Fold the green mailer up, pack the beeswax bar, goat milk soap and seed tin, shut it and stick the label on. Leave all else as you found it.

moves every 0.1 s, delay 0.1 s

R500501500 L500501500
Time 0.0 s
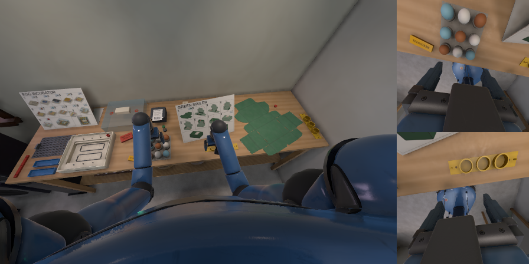C558 R524691337500600500599500514094e547653263 L434682342500600500599500514094e441649266

B500498500
B501494500
B502488501
B503482501
B504476501
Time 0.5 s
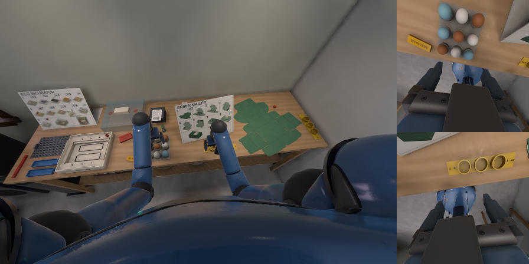C558 R525690337501600500599499514094e548653263 L434682342500600500599500514094e442649267

B504470501
B505464502
B506459502
B507455503
B507451503
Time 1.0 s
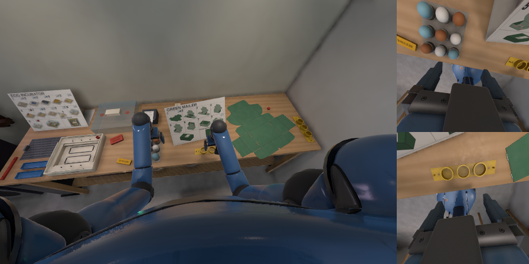C558 R525690337500600500599500514094e548653263 L434682342500600500599500514094e442649267

B508447503
B509443502
B509440503
B509437503
B510434503
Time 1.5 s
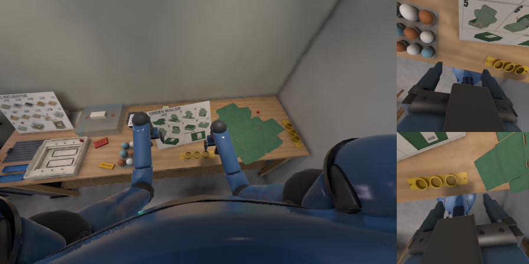C558 R524691337500600500599500514094e547653263 L434682342500600500599500514094e441649266

B510432503
B510432504
B510431504
B511430504
B511431504
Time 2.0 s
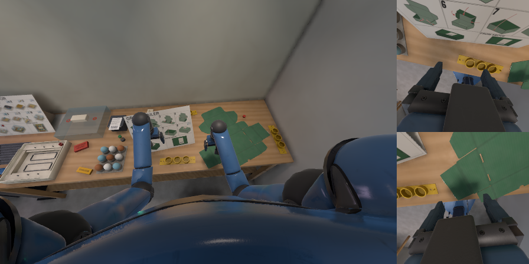C558 R524691337500600500599500514094e547653263 L434682342500600500599500514094e441649267

B510432503
B510433503
B510435503
B510437503
B509440503
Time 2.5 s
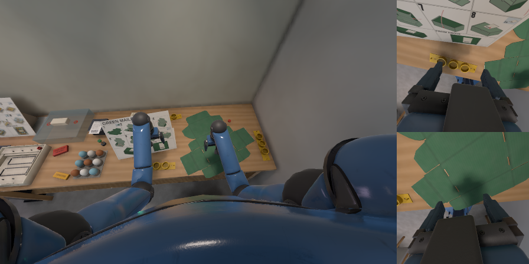C558 R524691337500600500599500514094e547653263 L433682342500600500599500514094e441649266

B508443503
B508447503
B507451503
B507456503
B506461502
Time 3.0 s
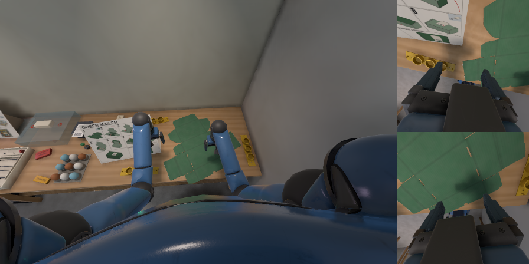C558 R524691337500600500599500514094e547653263 L433682342500600500599500514094e440649266

B505466501
B504472501
B503477501
B503483501
B502488501
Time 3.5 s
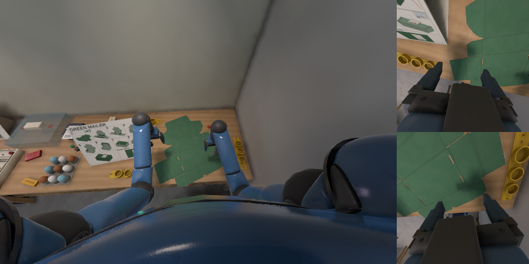C558 R524691337500600500599500514094e547653263 L433682342500600500599500514094e440649266

hold
hold
hold
hold
hold
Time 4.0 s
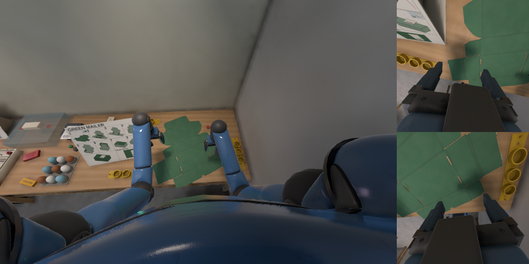C558 R525691337500600500599500514094e548653263 L434682342500600500599500514094e442649267

hold
hold
R500505500e500503501 L500504500e500503501
R499512500e500511501 L499512500e500511501
R499519499e500518501 L499520500e500518501
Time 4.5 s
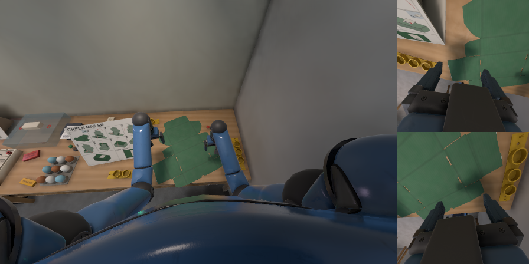C558 R524691337500600500599500514094e547653263 L433682342500600500599500514094e441649266

R500523500e500521500 L500524500e500521500
R500523500e500521500 L500523500e500521500
R501519500e500520501 L501519500e500520501
R501511500e500513501 L501511500e500513502
R500504500
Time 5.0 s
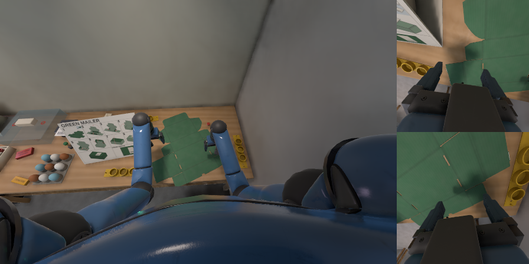C558 R524690337500600500599500514094e547653263 L434682342500600500599500514094e441649266

hold
hold
hold
R500502504500499499460 L503503499500499500460
R502507523501496496460 L520510497503496497460
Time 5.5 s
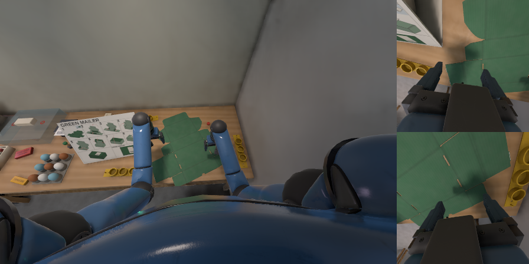C558 R524691338501600500599499515094e547653264 L434683342500600500599500515094e441649266

R503512544503492492460 L538518494506492494460
R503514554503490490460 L546522492503490494500
R502514556503490490460 L548522492499490493500
R503513556504490491460 L547522493499490492460
R503513556504490490460 L547523492501490493460
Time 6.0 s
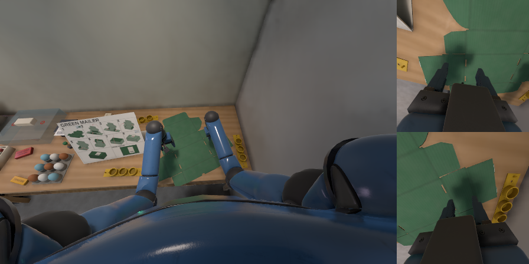C558 R526697364517598506593482531028e540647285 L458693338511599505594488532053e446651257

R503513556504490490472 L547522492502490493460
R502511551504490491500 L544520492502491493462
R502507532503494494500 L527512495502495495500
L509505498501498498500
R500501501
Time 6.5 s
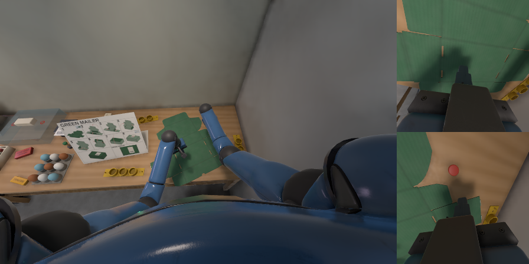C558 R527702385528595513586469541000e535637301 L475701335518598509588479543000e447653252

hold
hold
hold
R500502501 L499502501
R499503501
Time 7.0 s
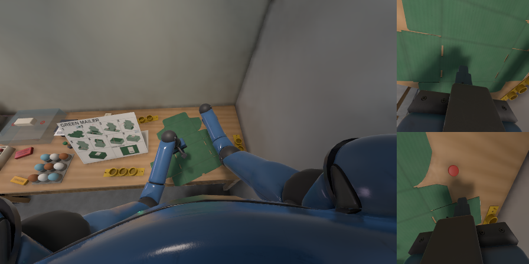C558 R527702385528595514586469541000e535637301 L475701335519598509588479543000e447652252

hold
L500501500
hold
hold
R498523499 L500514500
R497543499500499500500 L501526500
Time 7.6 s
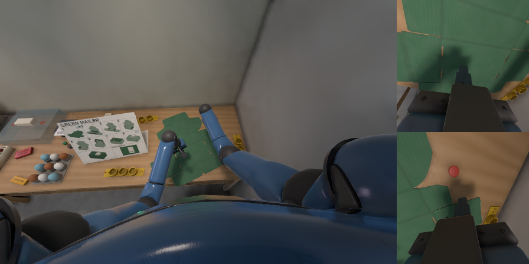C558 R527706385528595514586469541000e534637302 L475703336519598509588479543000e447653252

R498538499 L501530500
R498522499 L501529501
R493510497 L501528500
R489504494 L501524499
R491504494 L500514500
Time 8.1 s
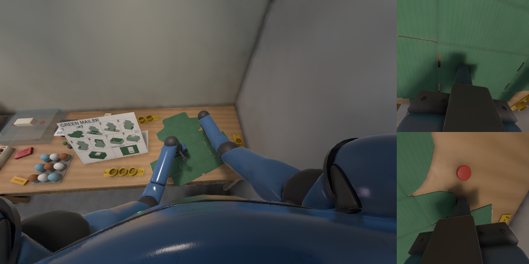C558 R524716384528595514585468542000e532635305 L475716336519598509588479543000e447652253

R495503498
R496497498 L500512500
R495488497498500501500
R492482496498500502500
R489480495498500503500
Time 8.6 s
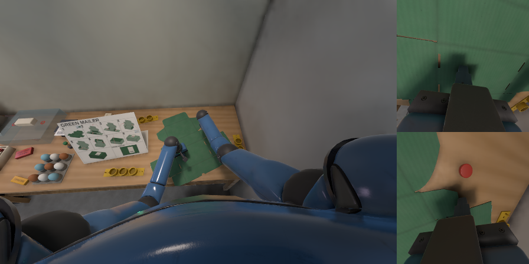C558 R523711384528595514586468541000e532636303 L475716336519598509588479543000e447652253

R485481493496500506500
R483483492494500510500
R479487490492500514500
R476492488491500516500
R471500486491500517500
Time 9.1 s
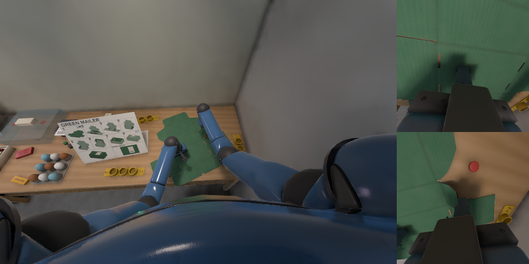C558 R514700379510599505590489543000e534638302 L475716337519598510588479542000e447652254

R469506486491500518500
R472513488491500517500
R476520490491500516500
R480523492492500515500
R485524495494500514500
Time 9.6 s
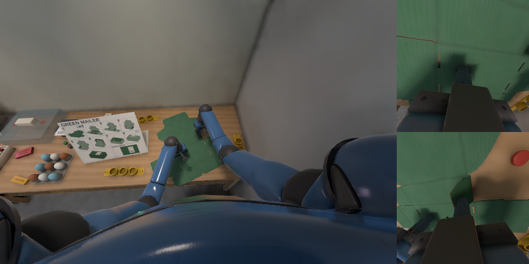C558 R500707372479597489588524542000e535636304 L475716336519598510588479542000e447652254

R490524497495500511500
R494522497496500508500
R503512490499500501500
R512502480502500494500
R517499474504499491500
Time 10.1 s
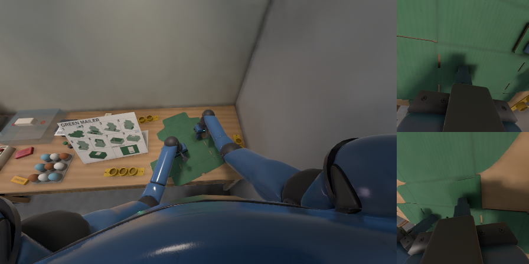C558 R499714366471595486585532541000e537639300 L475716336519598509588479543000e448652253

R526497472505500489500
R535499471506500487500
R541501474507500486500
R545503478507500485500
R547504479506500485500
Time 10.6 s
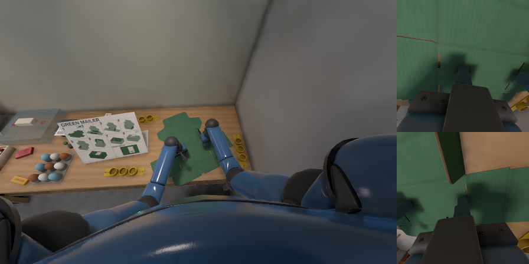C558 R518713352494600498590506544000e544650277 L475716337519598510588479542000e447652254

R547503480506500486500
R547503480506500486500
R547503480507500485500
R546503480507500485500
R544503481506500486500
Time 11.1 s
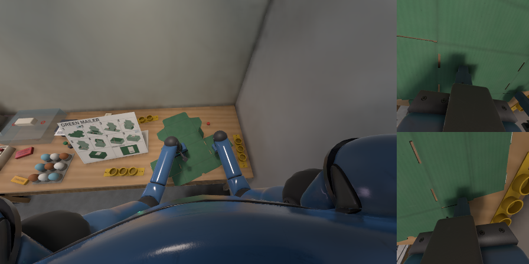C558 R543714339520597510587477543000e550654256 L475716336519598510588479542000e447652254

R528508488504501491500
R509513497
R496511499500500499500
R489505497
R490504497
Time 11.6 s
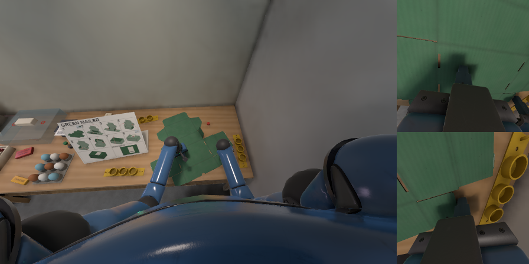C558 R548716335528595514585468541000e551654250 L475716336519598510588479543000e447652253

R495503499
R496497499
R495489499
R492482498498500502500
R489480497498500503500
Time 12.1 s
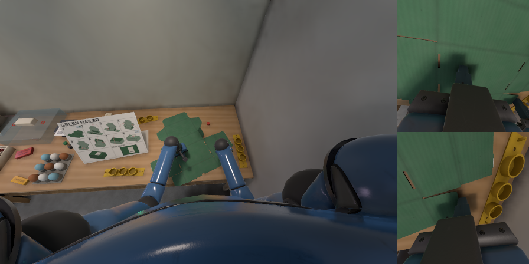C558 R547711334528595514586468541000e551654249 L475716336519598509588479542000e447652253

R486480495497499506500
R483481494495499510500
R479485492492500514500
R475490490491500516500
R470498488491499517500
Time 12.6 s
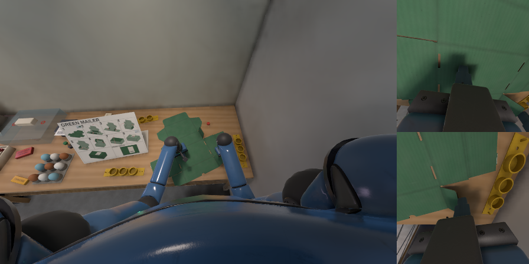C558 R538701330510599505590489543000e551654251 L475716337519598510588479542000e447652254

R469505487491499517500
R471512488491500517500
R475519489491500517500
R480523492492500516500
R484524494493500514500
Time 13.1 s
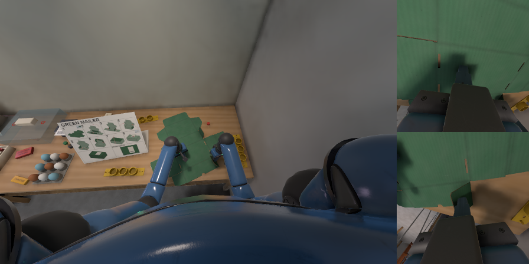C558 R524707323479597490587523543000e551654251 L475716336519598510588479542000e447652254

R488524496495500511500
R493522498496500509500
R497515500497500505500
R499507502
hold
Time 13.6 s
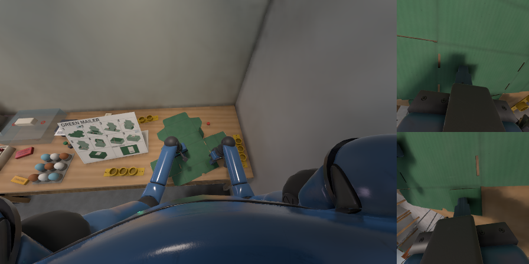C558 R521715321466593484583538541000e551654253 L475716337519598510588479542000e447652254

hold
R501489503502493500500
R503472503505485500500
R504463504508482500500
R504464503509483500500
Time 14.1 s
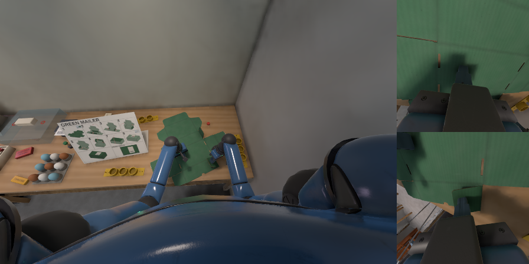C558 R522704322469594485575534557000e551654252 L475716336519598509588479542000e447652253

R503474504508487500500
R501485504507491501500
R500491505506492501500
R499493506506491500500 L500510500
R497499509505488499500 L500498500
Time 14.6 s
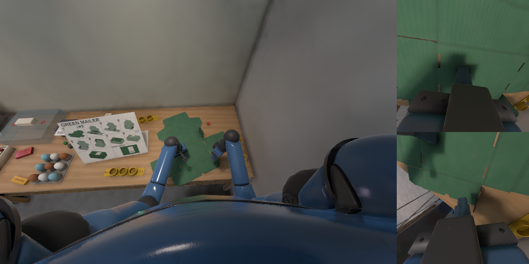C558 R522694323470595492561525575000e551654251 L475716336519598510588479542000e447652253

R494506512503484499500 L498485500
R491510515502481498500 L489484502498499503500
R490511516501480498540 L479493502497500506500
R489512517501481499540 L475499502497500508500
R488513519501481499540 L474501502496500508500
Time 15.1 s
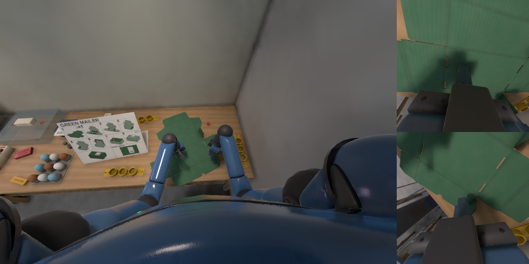C558 R518698330477596486532521592000e549653261 L468711336511599506589487543000e447652254

R487514521503481499540 L474501502496500508500
R487514522505482500540 L474500503496500508500
R487514520506483500540 L474500503496500508500
R488513520506483500530 L475500502496500508500
R489512519506482501500 L475500502496500508500
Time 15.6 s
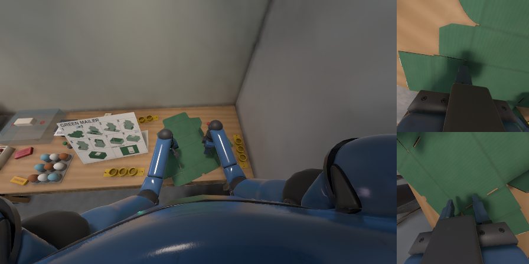C558 R511705342483598487499513599059e544651273 L454710338496600498590504544000e447651259

R489511517506482501500 L474500502496500508500
R490511515506482500500 L474500503496500508500
R492509513506483500500 L475500503496500508500
R495506509506483501500 L475501502496500508500
R497506506505483501500 L476502502497500508500
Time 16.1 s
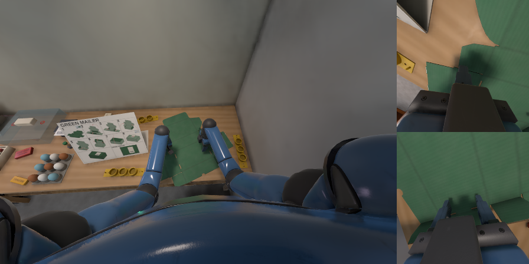C558 R506710349485599492465503594061e541649279 L440710339482598491588520543000e446649265

R499514502503490500500 L480507501497500508500
R500522500501497500500 L486514500497501507500
R500522500 L493517501498501505500
R500516501 L499516501499500502500
R501513500 L506510504
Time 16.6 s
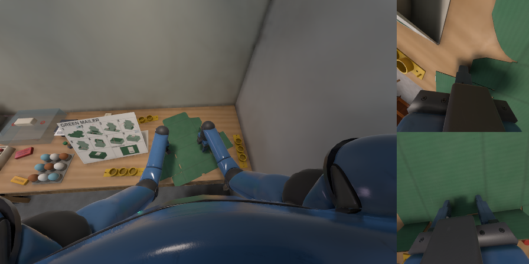C558 R506716351486599493456500590060e541649281 L433716340472595487586531541000e446648270

L511505507
L509503507
L505502505
L505495505
L506487505
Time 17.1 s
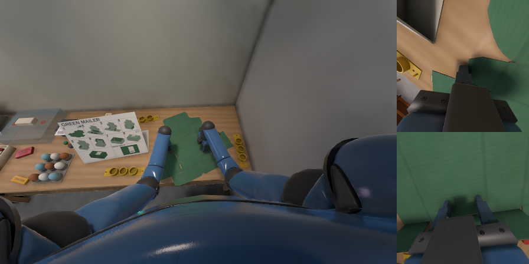C558 R507716352487599494457500590060e541649281 L436715342471595486585532541000e447647272

L508482506501500498500
R500513499 L511480507501500496500
L515479509503500493500
L518481510505500490500
L521486512506500486500
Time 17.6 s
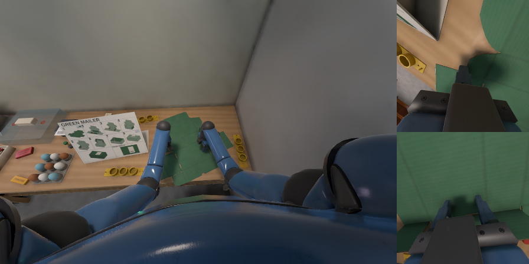C558 R506716352487599494457500590060e541649281 L440703344479597491588523542000e447648271

L525491514507500484500
L529499516508500483500
L530505517509500483500
L528513516509499483500
L524520514508499483500
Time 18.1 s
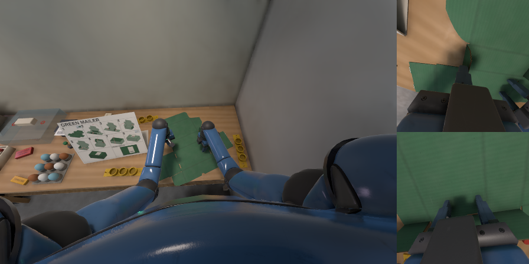C558 R506716351486599494457500590060e541649281 L455702351510599505589489543000e446648269

L519524511507500485500
L515525509506500487500
L511524507505500489500
L507522505504500491500
L503515504503500495500
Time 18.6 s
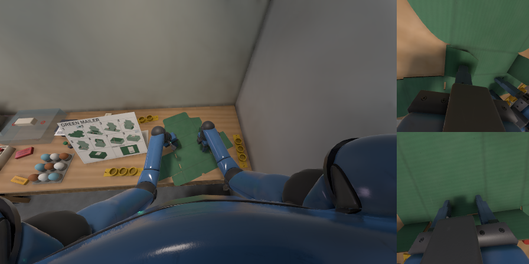C558 R506716351486599494457500590060e541649281 L463714355532593516584464541000e444649267

hold
hold
L507501483496500506500
L513497464493501512500
L511497454493501514500
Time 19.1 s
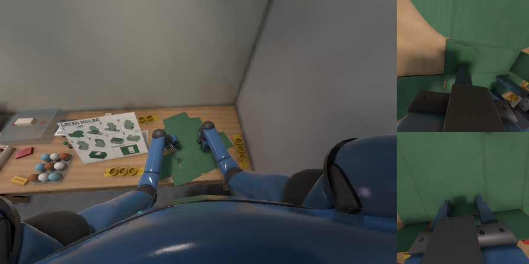C558 R506716351486599494457500590060e541649281 L466713347526596512586471541000e446651260

L504498453493500514500
L496502452492500514500
L491504452492500514500
L489504452493500514500
L489503452493500514500
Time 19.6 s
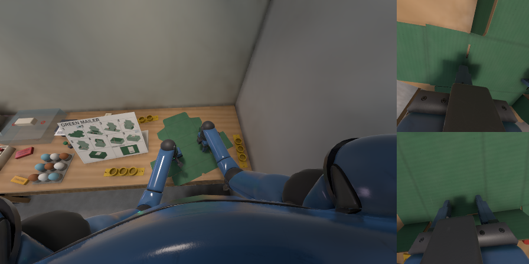C558 R506716351486599494457500590060e541649281 L463713320500600501590500543000e445654242

L489503452492500514500
L489503453492500514500
L489503453493500514500
L490504456493500513500
L494509474495500508500
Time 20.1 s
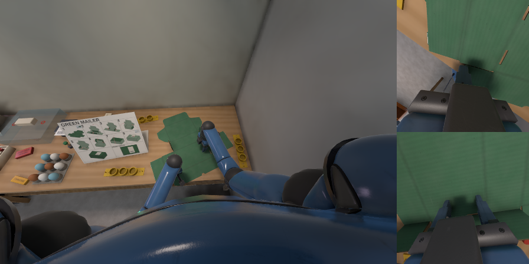C558 R506716352486599494457500590060e541649281 L457713293474596489586528542000e440653228

L499513493
L506510504
L511505508
L510503508
L506502505
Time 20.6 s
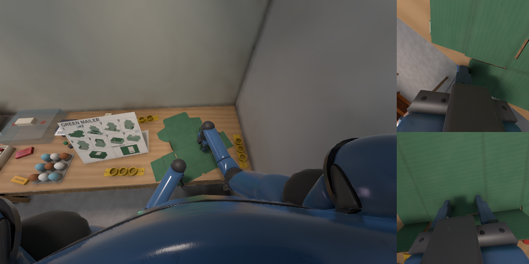C558 R506716352487599494457500590060e541649281 L459716292471595486585532541000e440654229

L505496505
L505487506501500498500
L507481507503500496500
L510478509505501495500
L514479511506501492500
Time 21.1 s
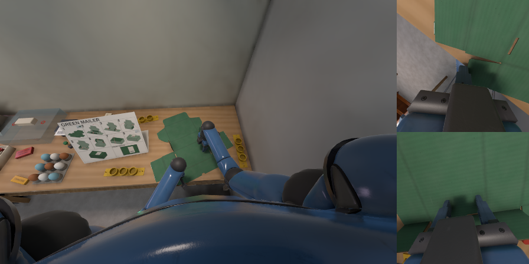C558 R506716352487599494456500590060e541649281 L461708292474596489587528541000e440653228

L517481512506500489500
L521485514505500487500
L525489516505500486500
L529497518506500484500
L530505518507500483500
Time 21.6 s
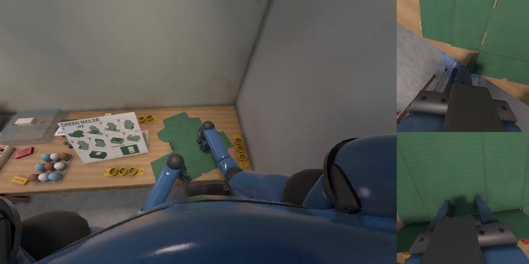C558 R506716351487599494456500590060e541649281 L472700298497600499590503543000e440653228

L528514516508500483500
L525520514508500483500
L520523512507500484500
L515524510507500486500
L510524507506500489500
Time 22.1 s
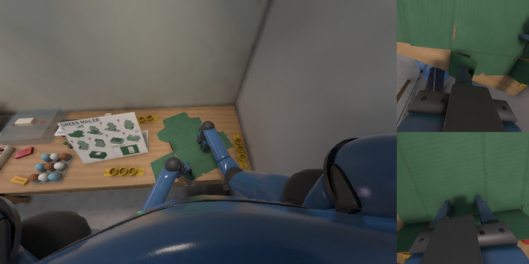C558 R506716351486599494456500590060e541649281 L485710304526596513586471541000e438653224

L506522505504500492500
L503515503502500495500
L500504502501501499500
L498488501500507502500
L496472500501514505500
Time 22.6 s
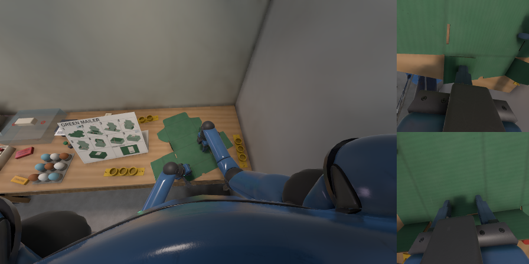C558 R506716352487599494456500590060e541649281 L486712305533593515586463536000e438653222

L496463500502517506500
L496463499502517506500
L497470499501517506500
L498479500501517506500
L502490501501517506500
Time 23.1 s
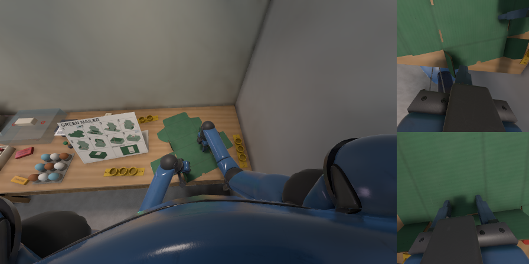C558 R506716351487599494456500590060e541649281 L484694303527596510596473506000e439653225

L505501501501517506500
L508507501502517506500
L509509500502517506500
L510509500502516506500
L511509500501516506500
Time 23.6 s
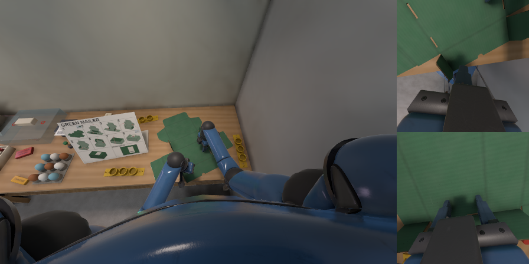C558 R506716351487599494456500590060e541649281 L489696302518598507595484474000e440654230

L512510500501517506500
L513510501502517505540
L513510501502516505500
L512510500501516506500
L512510500501517506500
